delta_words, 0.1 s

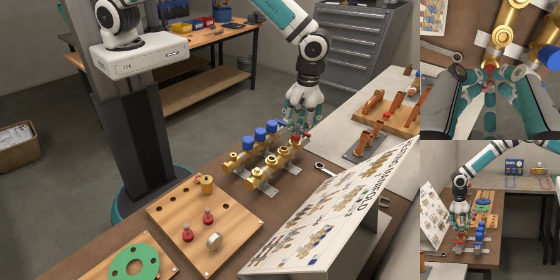R 260 454 645, 0 100 0, -15 0 99, 26, tips 0 -21 146, 20 -7 147, 12 17 147, -12 17 146, -20 -6 146. Base. Camera 585, -3 61 79, 100 5 0

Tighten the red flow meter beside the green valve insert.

R right 0 ccw 26 close 1t500501500i500500500m500499499r500500500l500500500 B500500500
